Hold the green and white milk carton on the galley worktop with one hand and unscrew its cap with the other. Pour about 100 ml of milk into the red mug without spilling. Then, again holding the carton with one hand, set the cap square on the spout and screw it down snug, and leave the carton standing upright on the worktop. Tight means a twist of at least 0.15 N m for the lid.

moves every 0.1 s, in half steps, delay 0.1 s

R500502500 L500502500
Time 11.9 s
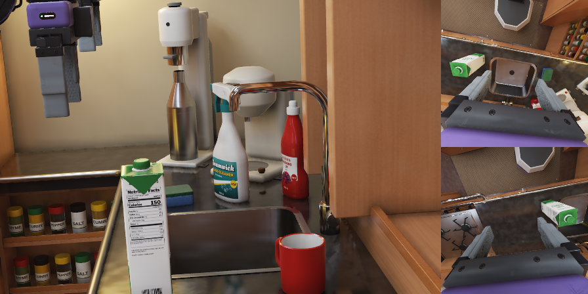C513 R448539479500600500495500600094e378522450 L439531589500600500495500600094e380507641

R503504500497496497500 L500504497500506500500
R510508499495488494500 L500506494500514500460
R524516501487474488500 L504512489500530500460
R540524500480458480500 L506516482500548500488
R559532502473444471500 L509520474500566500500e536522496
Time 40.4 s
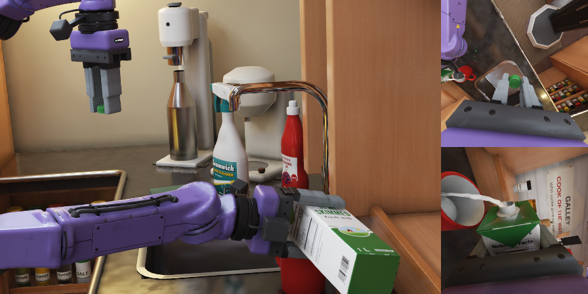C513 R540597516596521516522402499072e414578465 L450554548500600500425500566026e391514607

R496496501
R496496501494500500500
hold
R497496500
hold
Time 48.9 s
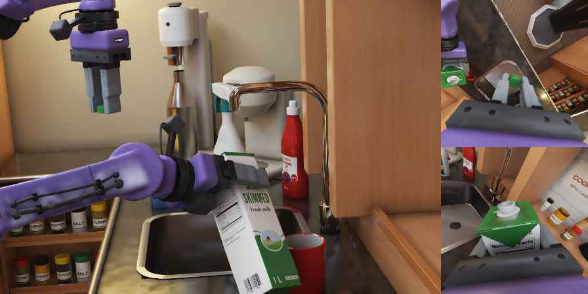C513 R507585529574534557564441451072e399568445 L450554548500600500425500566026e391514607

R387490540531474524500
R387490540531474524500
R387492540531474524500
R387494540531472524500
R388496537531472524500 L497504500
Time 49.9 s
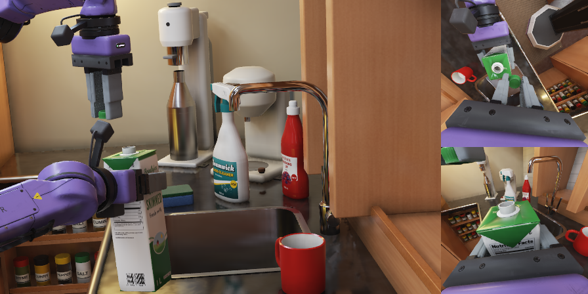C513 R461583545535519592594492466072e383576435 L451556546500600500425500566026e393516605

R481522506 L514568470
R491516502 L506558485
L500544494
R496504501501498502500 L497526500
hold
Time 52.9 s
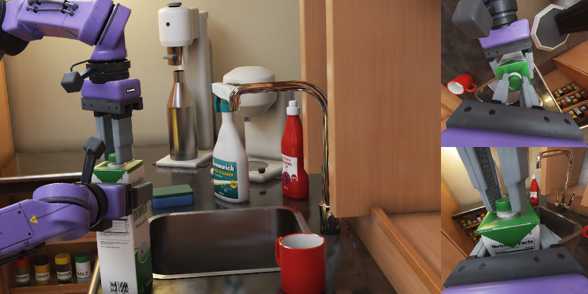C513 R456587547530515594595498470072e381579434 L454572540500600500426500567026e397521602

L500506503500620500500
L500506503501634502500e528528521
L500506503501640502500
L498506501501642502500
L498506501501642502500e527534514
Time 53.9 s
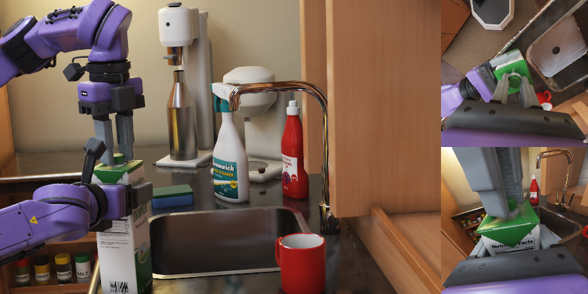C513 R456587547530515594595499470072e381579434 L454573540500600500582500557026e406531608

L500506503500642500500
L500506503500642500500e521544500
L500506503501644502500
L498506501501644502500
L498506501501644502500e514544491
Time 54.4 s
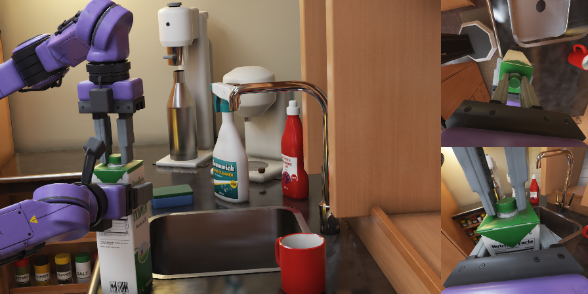C513 R456587547530515594595499470072e381579434 L454573540500600500592500462026e411540609

L498506501500642500500
L500506503500642500500e508524494
L500506503501642502500
L500506503503644500500e497500497
L500506503503644500500e499500496
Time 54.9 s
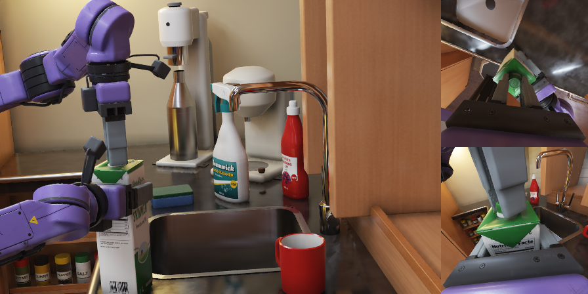C513 R456587547530515594595499470072e381579434 L454573540500600499518499402026e413547608

L500506503503638500500e497496497
L500506503503612500500
L500506503503580500500e496498498
L501506502502546499500
hold
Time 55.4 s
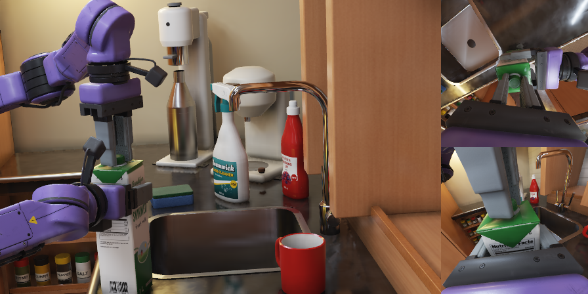C513 R456587547531515594595499469072e381579434 L454573540500600499437499422026e413547608

hold
hold
hold
R497504503502496499522 L501506502502504499521
hold
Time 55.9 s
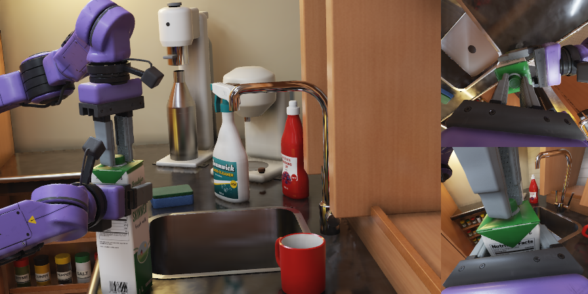C513 R456587547531515594595499469072e381579434 L454573540500600499431499428026e413547608

R500506500500498500500
hold
R500502497 L498498501
R496500485500500500500 L498488501
R491496471 L498474504
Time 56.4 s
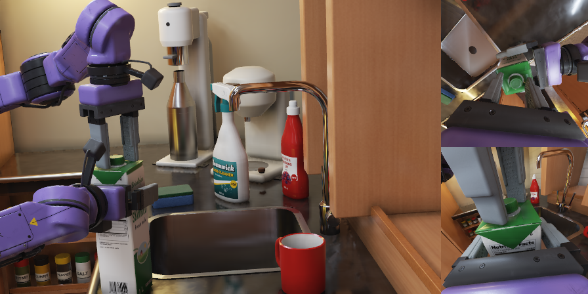C513 R456587547530514594595499470094e381579434 L454574540500600500430500429047e413547608

R482492447 L490452516e485452510
R475488427 L480434532e482436528
R468480407 L467420554e480430554
R464472399 L460420568
R470474415 L467438560
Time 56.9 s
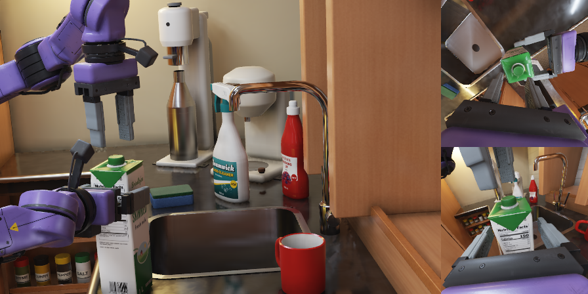C513 R453585536530514594595499469094e372575430 L452564544501600500430500429047e411539612

R480480439 L478462542
R488490468 L490484522
R497498484
hold
hold
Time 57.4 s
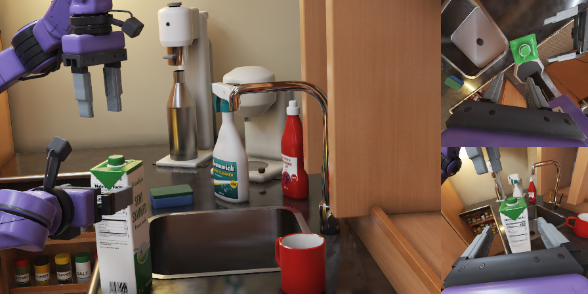C513 R449581523530514594595499470094e361568427 L447555552501600500430500429047e409533620

hold
hold
hold
R502504499
R502506499 L502502499
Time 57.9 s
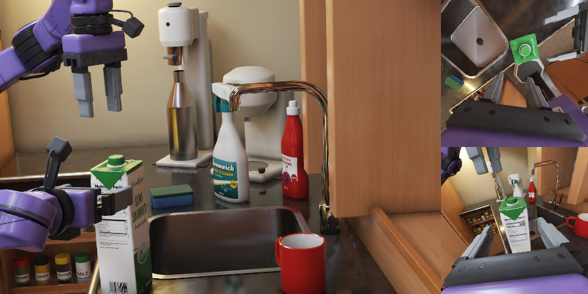C513 R449581523530514594595499470094e361568427 L447555552500600500430500429047e409533620

R502506499
hold
hold
hold
hold
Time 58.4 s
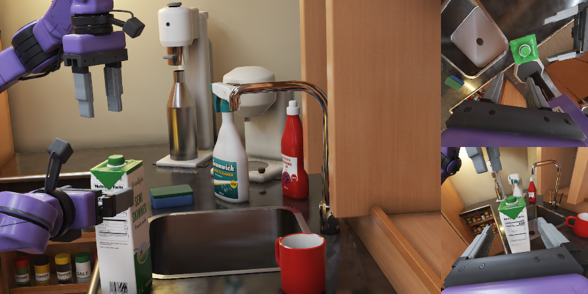C513 R449582523530514594595499470094e361568427 L447555552500600500430500429047e408533620

hold
hold
hold
hold
hold
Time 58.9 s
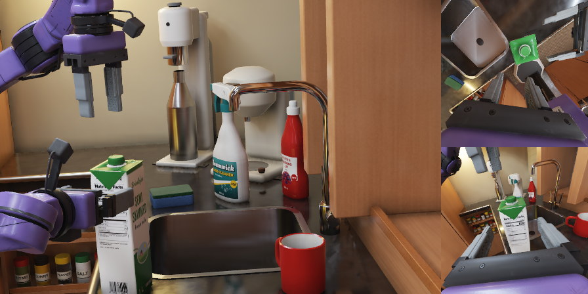C513 R449582523530514594595499470094e361568427 L447555552500600500430500429047e408533620

hold
hold
hold
hold
hold
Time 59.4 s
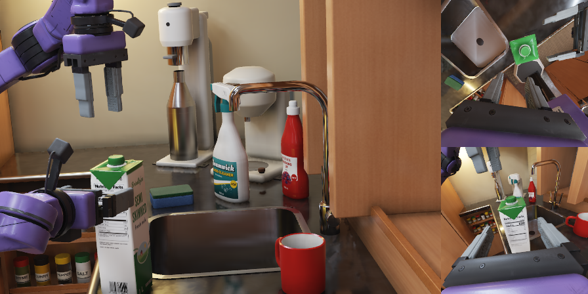C513 R449582523530514594595499470094e361568427 L447555552500600500430500429047e408533620

hold
hold
hold
hold
hold
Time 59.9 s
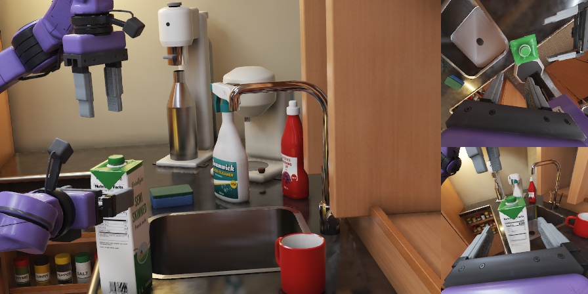C513 R449582523530514594595499470094e361568427 L447555552500600500430500429047e408533620

done
